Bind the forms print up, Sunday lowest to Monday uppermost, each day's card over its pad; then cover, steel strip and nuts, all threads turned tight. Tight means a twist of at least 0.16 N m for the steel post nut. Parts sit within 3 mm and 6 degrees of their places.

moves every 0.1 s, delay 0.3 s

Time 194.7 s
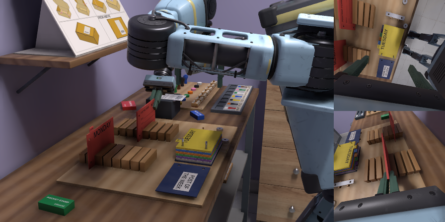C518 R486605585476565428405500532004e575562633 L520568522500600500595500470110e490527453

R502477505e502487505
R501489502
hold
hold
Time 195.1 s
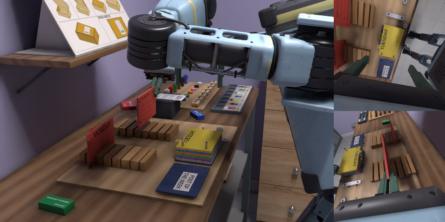C518 R487592587476565428405500532004e577556635 L521568522500600500595500470110e490527453

hold
hold
R504499498499500496500
R510497495498500492500
R516495493496500488500
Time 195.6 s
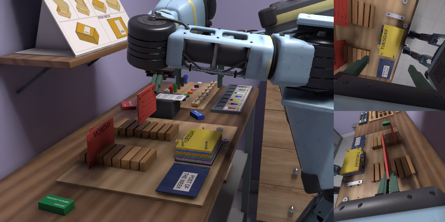C518 R487592587476565428405500532004e577556635 L520568522500600500595500470110e490527453

R520493491495500484500
R522492490494500483500
R523492489494500483500
R523492490494499482500
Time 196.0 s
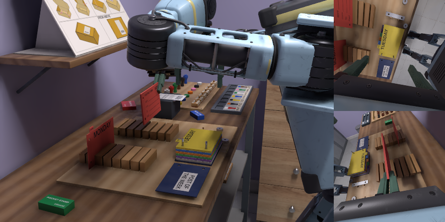C518 R493590584487564425407519532004e577555635 L520568522500600500595500470110e490527453

R522491490494499482500
R522491490495500482500e501496501
R522492490495500482500e502497502
R522491490494500483500e502500501
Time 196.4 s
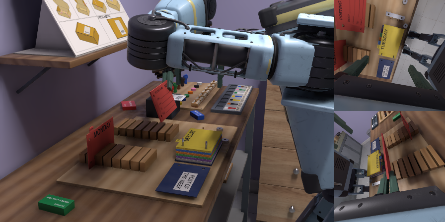C518 R502587580502559419414542529004e577555636 L520568522500600500595500470110e490527453

R522492489494499483500e503502501
R521490489494499483500
R519493488494500482500
R514493485494500482500
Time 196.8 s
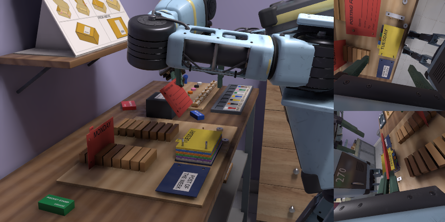C518 R512583575516549415429566524004e578554636 L520568522500600500595500470110e490527453

R511496481494500482500
R508497478495500483500
R507497478495499483500
R507497478494499483500e494518491
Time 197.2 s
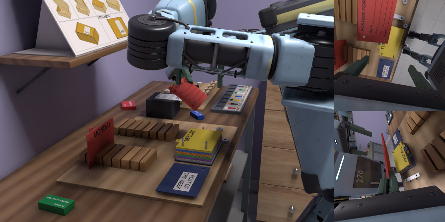C518 R519580569528535411449584517004e578557636 L521568522500600500595500470110e490527453

R506497478494500483500e497526489
R506497479494500483500e499528488
R506497479494500483500e500527488
R505497481495500485500e501524489
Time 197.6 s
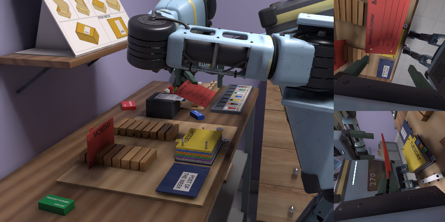C518 R522579559536519409473596509004e575564632 L520568522500600500595500470110e490527453

R504497486496500488500e502519490
R502498492e502511494
R500500498499500498500
hold
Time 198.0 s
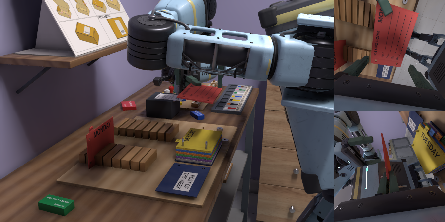C518 R524577550539502408496600501004e575574627 L520568522500600500595500470110e490527453

hold
hold
L501505500
L501511501500499500500
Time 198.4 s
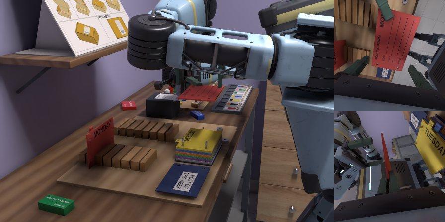C518 R525577549539500408500600500004e575575626 L520568522500600500595500470110e490527453

L501515501
L500516501
L500514500
L500512500
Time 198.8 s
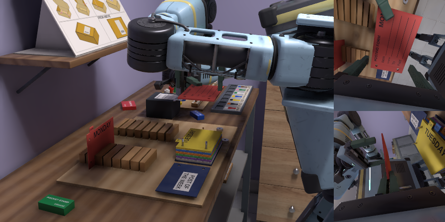C518 R525577549539500408500600500004e575575626 L521573522500600500596500471110e490530453

L501507500
hold
L500500500
L500500500500500500484
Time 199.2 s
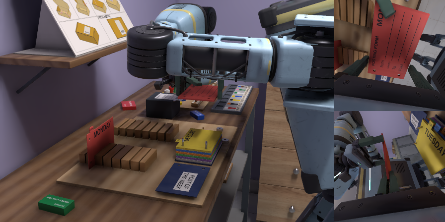C518 R525577549539500408500600500004e575575626 L521577522500600500596500471110e490533453

hold
hold
hold
R500500500500501500518
hold
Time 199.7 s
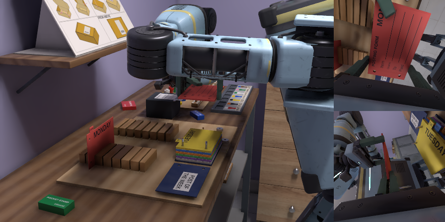C518 R525577549539500408500600500004e575575626 L521577522500600500596500471104e490533453

hold
hold
R499500501
R496500509e499503498
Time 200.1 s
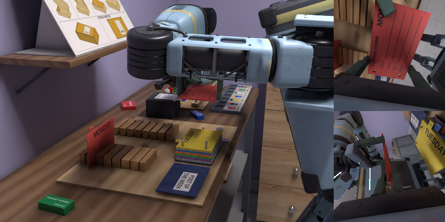C518 R525577549538500408500600500022e576575626 L521577522500600500596500471104e490533453

R492500518e499505497 L500501500
R493501526502499502500e499499500 L499506500
R498501530504498504500 L499515500
R511500525506496507500 L500529501
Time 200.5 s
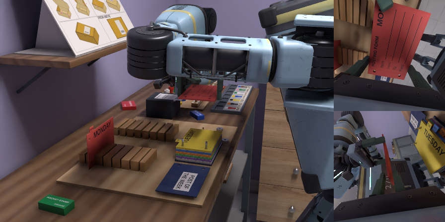C518 R523577553538500408500600500022e576576626 L521578522500600500596500471104e490533453

R525500517509494510500 L500543501500501500500
R532499514511493512500 L501546501
R533500513511493512500 L501541500
R526500510509494510500 L500529500
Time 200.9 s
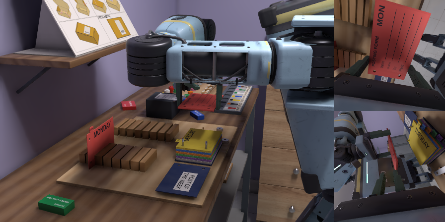C518 R528577564543512410490599509022e579572630 L521590523500600499595499470104e490540453

R517500506506496507500 L500518500501500500500e501506498
R509500503503498503500 L500508500e500501499
L500502500
hold
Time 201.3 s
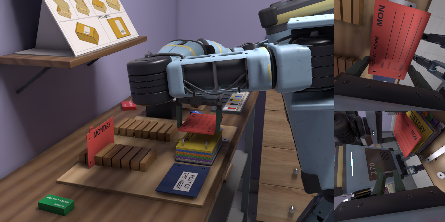C518 R539577568547531417474594521022e587567635 L521604523500600500595500470104e490548452

hold
hold
hold
hold
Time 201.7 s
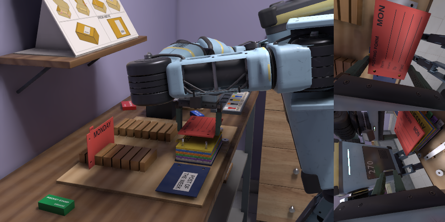C518 R540577568547532418474594522022e587567636 L521604523500600500595500470104e490548452

L498501494500501500500
L496502489
L496504489
L498505493
L499506498
L500507500
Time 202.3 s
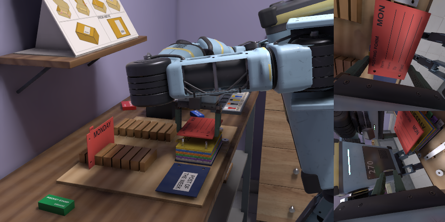C518 R540577568547532418474594522022e587567636 L519605520500600500595500469104e490548448

L500506500
L500503500
L500501500
hold
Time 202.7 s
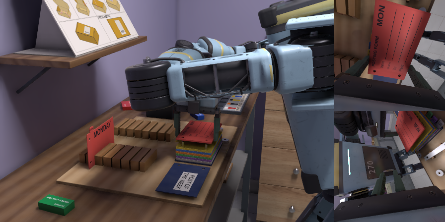C518 R540577568547532418474594521022e587567636 L519608518500600500595500469104e490550448

hold
R500500499502499502540 L500505500
R500500499504498504540 L500509500
R501500498505496506540 L500507500
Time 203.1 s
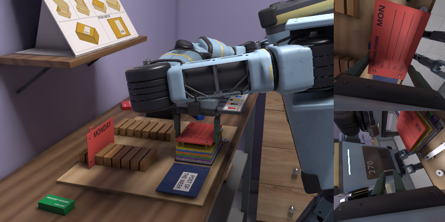C518 R540577568547532418474594522022e587567636 L519609518500600500595500469104e490550448

R502499498507495508540 L500503500500501501510
R503499498508495509540 L500502500
R503499498509495509538e495489502 L500501500500500500500
R502499497509495509500 L500500500
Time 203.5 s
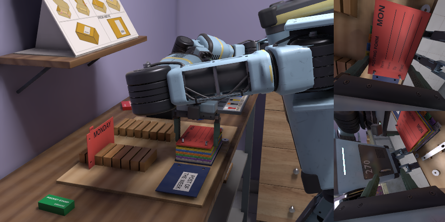C518 R540577567548543423464589527073e585565636 L519612518500600500595500469106e490552448

R501499498508495510500 L500498500
R502499498508495510500 L500490500
R502499498508495509500 L498482498501500500460
R502499498508495509500 L492478492505500498460
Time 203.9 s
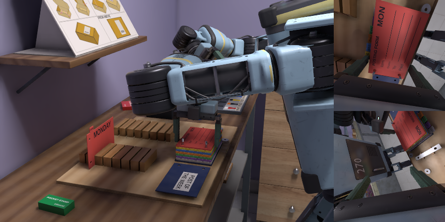C518 R541577566546559434450579535110e583561636 L519612518500600500595500469110e490552448

R502499498508495509500 L486479486509500497460
R501498497508495509500 L479484480514500496460
R500498495509495509500 L475491475517500494460
R496498489509495509500 L474494473517500494460
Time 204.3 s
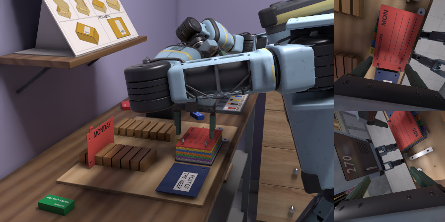C518 R542576566542573446437566540110e580559636 L516603515502600507595500469074e490548439

R492497483508495509500 L473493474517500495469e524501438
R490496479508495509500e474488487 L474493475517500494500e527499444
R489496476508495509500e472480487 L474492474518500494500
R488497475508495509500e471480484 L473493474518500494500
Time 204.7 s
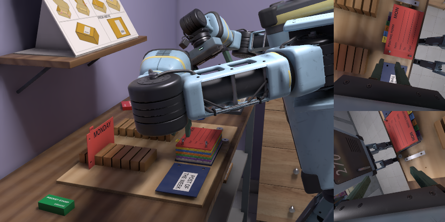C518 R540575561535585459425551543110e573556633 L504599504510594532595500469017e497550410

R488496475508495509500 L473492474517500494500
R488495475508495509500e472483478 L473491474517500494500
R488496476508495509500e474475478 L472492474517500495500
R488496476508495510500e476475477 L468493480515500496500
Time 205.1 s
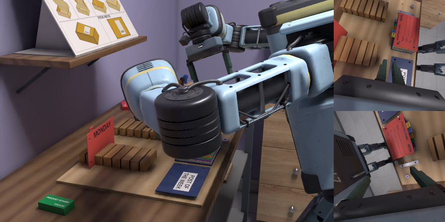C518 R535573550525593473416535542110e560548626 L492595493519581556595499469014e509550390

R488496476508495510500e476481473 L464495489511501497500
R487495476508495509500e478479471 L457499501
R487495476508495509500e481471472 L452502509501500500500
R488495478507495509500e485473474 L449502513
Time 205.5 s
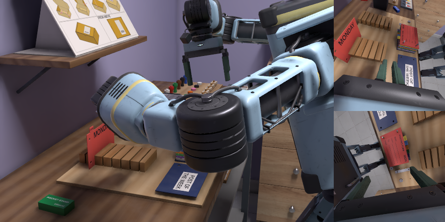C518 R529571539513598487409517538110e549538616 L478592484524565572595500468014e514552386

R491497482506496507500e488484477 L449504513
R495497490503498504500 L450502513
L454504513
L467505513
